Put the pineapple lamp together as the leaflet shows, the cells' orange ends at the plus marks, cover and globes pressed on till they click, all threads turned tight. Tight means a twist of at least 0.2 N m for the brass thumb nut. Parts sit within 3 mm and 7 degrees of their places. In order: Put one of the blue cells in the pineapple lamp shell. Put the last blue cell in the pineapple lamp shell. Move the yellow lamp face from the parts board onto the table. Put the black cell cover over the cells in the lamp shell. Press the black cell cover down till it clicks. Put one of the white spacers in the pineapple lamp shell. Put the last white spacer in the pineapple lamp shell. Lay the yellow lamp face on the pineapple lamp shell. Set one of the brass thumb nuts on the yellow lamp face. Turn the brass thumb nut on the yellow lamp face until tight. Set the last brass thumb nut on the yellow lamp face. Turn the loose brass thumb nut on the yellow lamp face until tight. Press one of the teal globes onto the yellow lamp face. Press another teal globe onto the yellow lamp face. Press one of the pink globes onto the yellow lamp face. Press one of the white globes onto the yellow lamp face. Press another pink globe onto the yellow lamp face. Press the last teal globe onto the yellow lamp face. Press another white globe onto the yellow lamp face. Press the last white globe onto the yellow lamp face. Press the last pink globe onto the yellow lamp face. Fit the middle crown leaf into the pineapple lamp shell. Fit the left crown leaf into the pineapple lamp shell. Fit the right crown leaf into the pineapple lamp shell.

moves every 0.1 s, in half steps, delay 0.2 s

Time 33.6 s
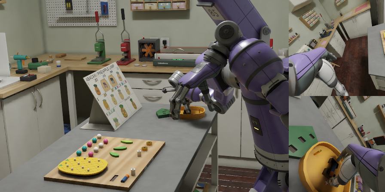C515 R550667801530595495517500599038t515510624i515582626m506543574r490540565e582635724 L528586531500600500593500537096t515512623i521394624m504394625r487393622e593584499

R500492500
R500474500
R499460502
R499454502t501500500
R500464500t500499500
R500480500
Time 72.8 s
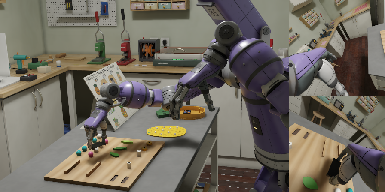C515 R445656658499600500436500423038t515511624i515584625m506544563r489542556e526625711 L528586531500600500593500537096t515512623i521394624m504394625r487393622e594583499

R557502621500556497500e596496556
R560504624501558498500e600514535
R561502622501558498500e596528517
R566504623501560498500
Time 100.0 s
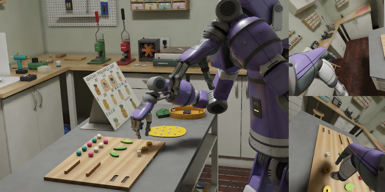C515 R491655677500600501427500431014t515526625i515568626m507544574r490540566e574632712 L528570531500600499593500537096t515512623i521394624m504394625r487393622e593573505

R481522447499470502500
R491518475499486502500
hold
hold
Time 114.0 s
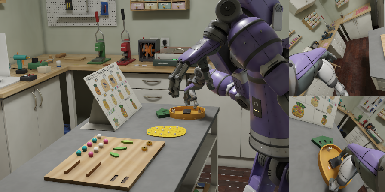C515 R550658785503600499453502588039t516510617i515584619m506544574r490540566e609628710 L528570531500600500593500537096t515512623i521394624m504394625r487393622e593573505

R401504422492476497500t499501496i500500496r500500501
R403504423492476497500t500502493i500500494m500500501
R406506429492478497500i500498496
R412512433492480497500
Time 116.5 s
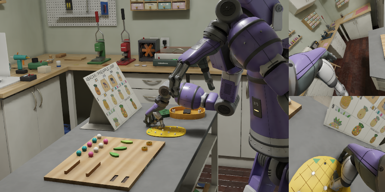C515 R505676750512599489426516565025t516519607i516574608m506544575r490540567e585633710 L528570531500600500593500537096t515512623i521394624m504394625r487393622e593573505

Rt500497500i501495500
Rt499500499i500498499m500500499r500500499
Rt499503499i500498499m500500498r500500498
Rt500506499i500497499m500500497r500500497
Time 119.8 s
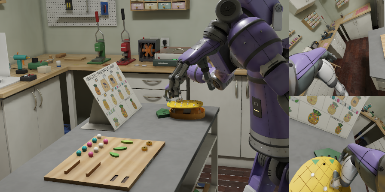C515 R533658806514598486426519564021t516521607i517570608m506545563r489543556e582608735 L528570531500600500593500537096t515512623i521394624m504394625r487393622e593573505

hold
R502500501
hold
hold
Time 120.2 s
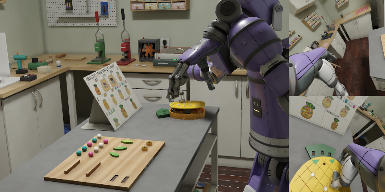C515 R536661812514598487426519564021t516521607i517570608m506545563r489543556e578603738 L528570531500600500593500537096t515512623i521394624m504394625r487393622e593573505

R499510502503504502500
R499518502505506504500
R500514500503506502500
hold
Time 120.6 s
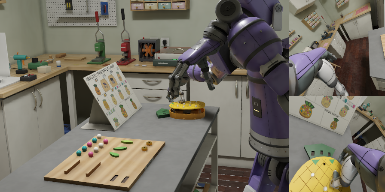C515 R536663812513598488427518566021t516521607i517570608m506545563r489543556e578604737 L528570531500600500593500537096t515512623i521394624m504394625r487393622e593573505

hold
hold
R500502500
R500502500498500499500
R498504499
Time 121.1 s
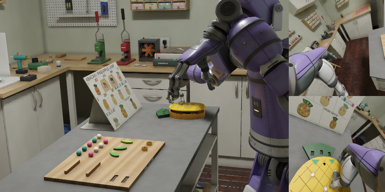C515 R536664813512599489428516567021t516521607i517570608m506545563r489543556e579606736 L528570531500600500593500537096t515512623i521394624m504394625r487393622e593573505

R498506499
R501510498
R500510500
R500512500t502513495
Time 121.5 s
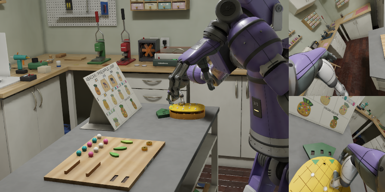C515 R536665812513599489428517567021t516521607i517570608m506545563r489543556e578605736 L528570531500600500593500537096t515512623i521394624m504394625r487393622e593573505

R500510500
R500510500
R500506500
R500500500
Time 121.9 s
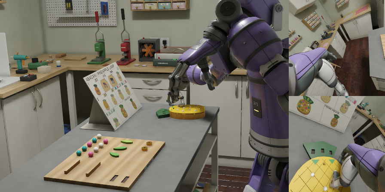C515 R536667812513599489428517567021t516522607i517570608m506545563r489543556e577605736 L528570531500600500593500537096t515512623i521394624m504394625r487393622e593573505

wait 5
Rt502511496i502489496
Rt501505498i501495498
Rt500499500i500501500
hold
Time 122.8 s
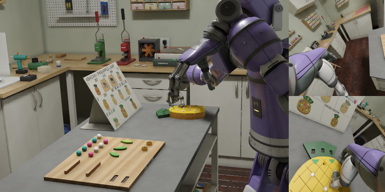C515 R536668812513599489428517567021t517522607i517570608m506545563r489543556e577605736 L528570531500600500593500537096t515512623i521394624m504394625r487393622e593573505

Rt500498500i500502500
Rt499497500i499503500
Rt499496500i499504500
Rt499496500i499506500m500499505r500498504
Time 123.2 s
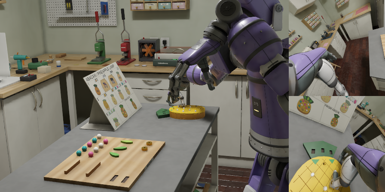C515 R536668812513599489428517567022t517520607i517571608m506545563r489543556e577605736 L528570531500600500593500537096t515512623i521394624m504394625r487393622e593573505

Rm500498507r501497506
Rt500499500m500499507r501497507
Rm500500506r500499505
Rr500500504
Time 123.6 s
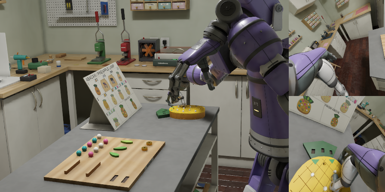C515 R536668812513598489428517567029t516516607i516577608m506543568r490541559e577605736 L528570531500600500593500537096t515512623i521394624m504394625r487393622e593573505

hold
R500498500m500500501
R500492500
R500480500
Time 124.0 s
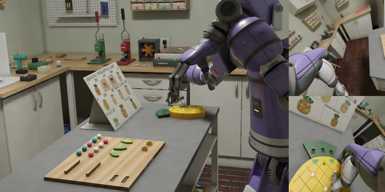C515 R536668812513598489428517567030t516515607i516578608m506543573r490540565e577605736 L528570531500600500593500537096t515512623i521394624m504394625r487393622e593573505

R500466500
R500458500
R500458500
R500472500
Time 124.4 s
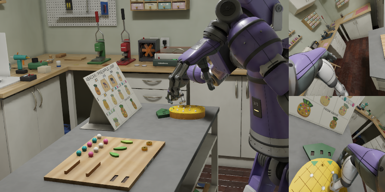C515 R536663812513599489428517567030t516515607i516578608m506543574r490540566e578605736 L528570531500600500593500537096t515512623i521394624m504394625r487393622e593573505

R500488500
hold
hold
hold
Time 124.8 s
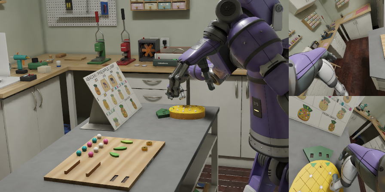C515 R536658812513599489428517567030t516515607i516578608m506543574r490540566e580604737 L528570531500600500593500537096t515512623i521394624m504394625r487393622e593573505

Rt501498505i500504507m500500507
Rt503490513i502514515m499507526
Rt501481515i503522515m499532545
Rt497477510i507520508m501556541
Rt499483503i504507502m503550522
Rt499492500i504503500m500531504
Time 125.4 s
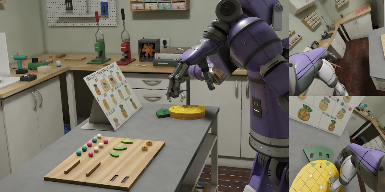C515 R536658812513598489428517567053t518505620i518596623m505551604r490540566e580604737 L528570531500600500593500537096t515512623i521394624m504394625r487393622e593573505

Rt500497499m500513499
hold
hold
hold
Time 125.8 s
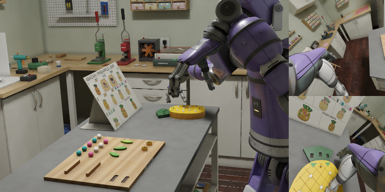C515 R536658812513598489428517567096t516488623i523606624m507604625r490540566e580604737 L528570531500600500593500537096t515512623i521394624m504394625r487393622e593573505

R498480499t499508501i500498500m500497500
R498460493500498500500t499513501i500493501m500492500
R489452466502488501500t500516501i500488501m500487500
R480462431502478501500t500514500i500486500m500487500
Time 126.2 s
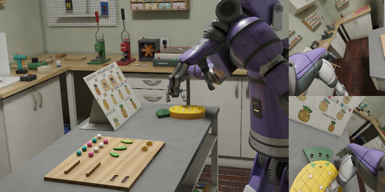C515 R536657812513598489428517567096t515490623i524605625m507605625r490540566e581604737 L528570531500600500593500537096t515512623i521394624m504394625r487393622e593573505

R470474400502468501500t500514500i500488500m500488500
R463484382500460503500t500513500i500488500m500488500
R459494371499456504500t500512500i500487500m500488500
R458498363499454504500t500504500i500488500m500488500
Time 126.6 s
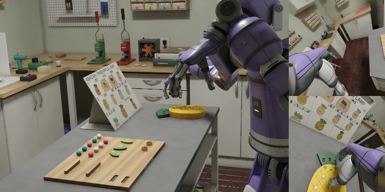C515 R532648800514599492419515557065t515509624i524589625m507589625r490540566e588610733 L528570531500600500593500537096t515512623i521394624m504394625r487393622e593573505

R457502361499454504500t500502500i500495500m500495500
R458502363498454506500t500502500i500496500m500495500
R457502361498452506500
R457500361496452505500t500501500m500498500
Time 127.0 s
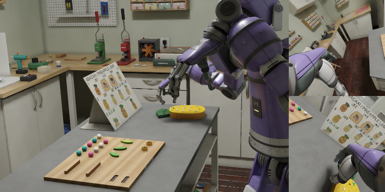C515 R522647770512599499404512526041t515518624i524575625m507575625r490540566e595619725 L528570531500600500593500537096t515512623i521394624m504394625r487393622e593573505

R455500363496454505500t501508499i500495499m500496499r500500498
R457500361496454505500t500501500i500499500m500499500r500500501
R458502363496454505500t500506499i500497499m500497499r500500499
R457502364496454505500t500497501i500502501m500502501r500500501
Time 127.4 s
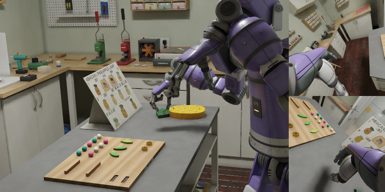C515 R514647746509600501400509497035t515522624i524571625m507572625r490540565e596624720 L528570531500600500593500537096t515512623i521394624m504394625r487393622e593573505

R456500366496454505500
R457500364496454505500
R455500363496454505500i500501500e446512491
R457504364496456505500
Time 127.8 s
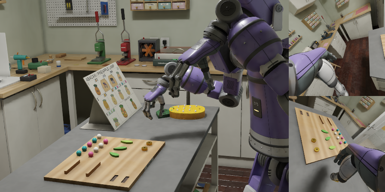C515 R504647715505600503408506462035t515522625i524572626m507572625r490540566e591626719 L528570531500600500593500537096t515512623i521394624m504394625r487393622e593573505

R459508374496458505500
R465520386495460503500
R469536404495466503500
R475550425496474502500
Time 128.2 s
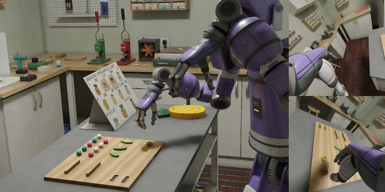C515 R497648691502600502422503438036t515521625i524573626m507573626r490540566e579628717 L528570531500600500593500537096t515512623i521394624m504394625r487393622e593573505

R485554455498486503500
R494550482499494502500
R500532497
R500512500
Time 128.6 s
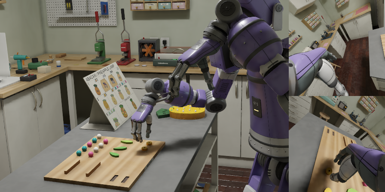C515 R491658674500600500435501424036t515521625i524573626m507573626r490540566e572630713 L528570531500600500593500537096t515512623i521394624m504394625r487393622e593573505

hold
hold
R501514498
R505526497499500502500
R505534497e517514485
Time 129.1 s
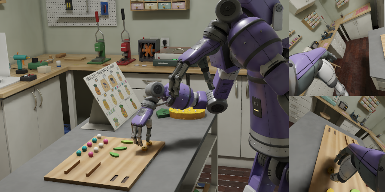C515 R491661674500600500435500424036t515521625i524573626m507573626r490540566e573631712 L528570531500600500593500537096t515512623i521394624m504394625r487393622e593573505

R504532498
R500520500
hold
R500500500
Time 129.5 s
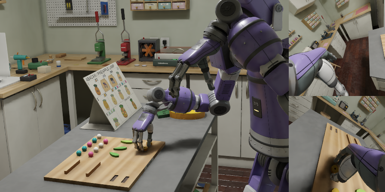C515 R492667674500600500435500424036t515521625i524573626m507573626r490540566e576633710 L528571531500600500593500537096t515512623i521394624m504394625r487393622e593573505

hold
Rt500504500i500496500m500497500
Rt500506500i500494500m500494500
Rt500506500i500494500
Rt500505500i500494500m500494500
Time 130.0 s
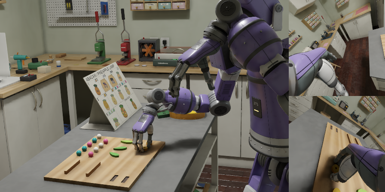C515 R492668674500600500435500424036t515521625i524573626m507573626r490540566e576633710 L528570531500600500593500537096t515512623i521394624m504394625r487393622e593573505

Rt500505500i500494500m500494500
Rt499505500i500494500m500494500
Rt499500499i500494499m500499499
Rt500505498i499498499m500497498
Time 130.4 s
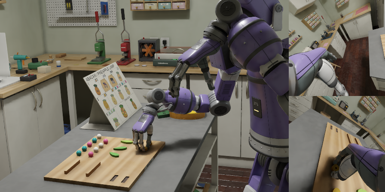C515 R492668674500600500435500424021t516528625i524564626m507565626r490540566e576633710 L528570531500600500593500537096t515512623i521394624m504394625r487393622e593573505

Rt501511497i499497499m500496498r500500498
Rt502513497i499497499m499495498r500500497
Rt501510498r500500497
Rr500500497
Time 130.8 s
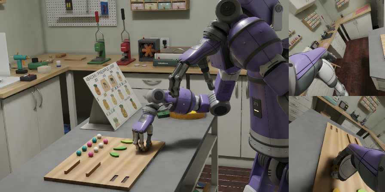C515 R492668674500600500435500424019t515528624i524562626m507564625r490540566e576633710 L528570531500600500593500537096t515512623i521394624m504394625r487393622e593573505

Rr500500497
Rr500500497
Ri499495498r500501497
R500496500t500510497r500501497
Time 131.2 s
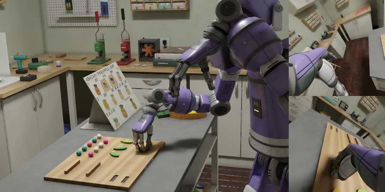C515 R492668674500600500435500424018t516530624i524562626m506564625r490540562e576633710 L528570531500600500593500537096t515512623i521394624m504394625r487393622e593573505

R500480500500502500500
R501460508500504500500r500501498
R510446536500510500500
R521446570500518500500t500511497r500501499
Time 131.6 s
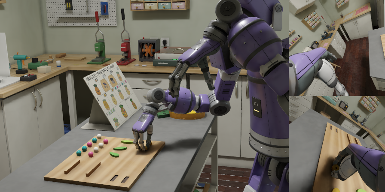C515 R492667674500600500435500424018t515530624i524562625m506564625r490541557e576633710 L528570531500600500593500537096t515512623i521394624m504394625r487393622e593573505

R529460599500528500500i499494498m500494498r500501499
R533476613500532500500t501512497e560490514
R539490625501536498500
R538496629501538498500
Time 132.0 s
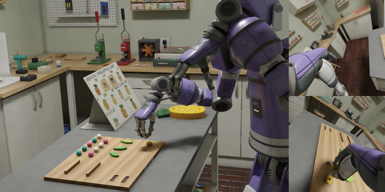C515 R496656686499600500426499432017t515530624i524562625m506564625r490543556e581630716 L528570531500600500593500537096t515512623i521394624m504394625r487393622e593573505

R538500629501538498500
R538502629500538500500
R538502632500538500500
R538502629501536498500
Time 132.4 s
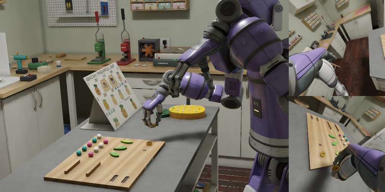C515 R504655712500600500411500454017t515530624i524562625m506563625r490543555e594628717 L528570531500600500593500537096t515512623i521394624m504394625r487393622e593573505

R538500629501536498500
R538500632503538500500e509490507
R538500629503538500500
R538502632501538498500
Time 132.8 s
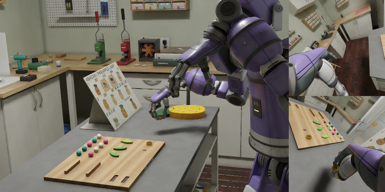C515 R512655739500600499402500479017t515530624i524562625m506563625r490543555e600625718 L528570531500600500593500537096t515512623i521394624m504394625r487393622e593573505

R538502632501538498500
R537502628501538498500
R538502629503538500500
R536502622503534500500
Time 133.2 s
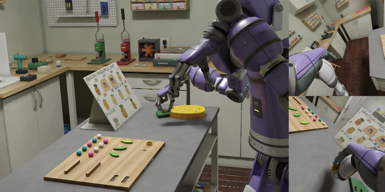C515 R520655766500600499400500505017t515530624i524562625m506563625r490543555e599622722 L528570531500600500593500537096t515512623i521394624m504394625r487393622e593573505

R534506616503532500500
R529512602501530498500
R522520576501524498500
R514524550503516500500
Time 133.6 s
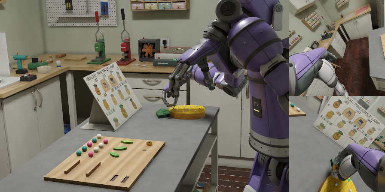C515 R528656791500600499405500530017t515530624i524562625m506563625r490543555e595616728 L528570531500600500593500537096t515512623i521394624m504394625r487393622e593573505

R505516522
R501506508
R499500502
hold
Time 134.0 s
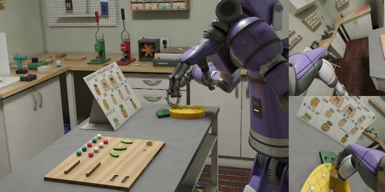C515 R531659802500600499409500541017t515530624i524562625m506563625r490543555e591613731 L528570531500600500593500537096t515512623i521394624m504394625r487393622e593573505

hold
R498504499503500500500
R497508498506500499500
R498510499
R498508499
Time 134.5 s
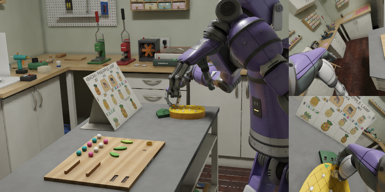C515 R531660803500600501409500541017t515530624i524562625m506563625r490543555e591613731 L528570531500600500593500537096t515512623i521394624m504394625r487393622e593573505

R500508500
R500506500
R500504500
R500500500t500512497i499495499m501494498
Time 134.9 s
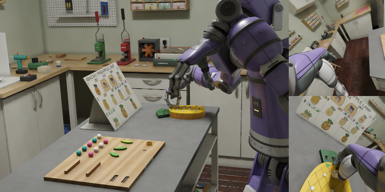C515 R531662803500600502409499541017t515530624i524561625m506563625r490543555e591614730 L528570531500600500593500537096t515512623i521394624m504394625r487393622e593573505

hold
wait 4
R498500499500506500500t500515496i499494498m499493497
R498500499500518500500t501519494i499492497m499491496
R498502499500548500500
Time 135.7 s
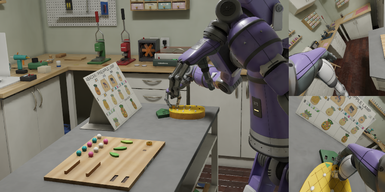C515 R531662803500600502409499542017t515530624i523561625m507563625r490543555e591614730 L528570531500600500593500537096t515512623i521394624m504394625r487393622e593573505

R497502500500580503500t502519494
R497502500500598503500t503520494m500490497e484548459
R497500500500604503500t504520493m500490496
R497502500500604503500i498492498
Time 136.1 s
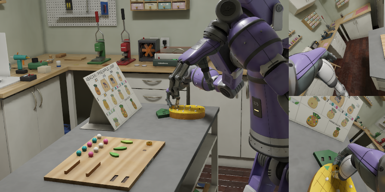C515 R531662803500600502433499574016t513530624i524560625m506563625r490543555e593618727 L528570531500600500593500537096t515512623i521394624m504394625r487393622e593573505

R497502500502604501500
R497500500502604501500
R498502503502602501500t505518494
R498502503499604502500
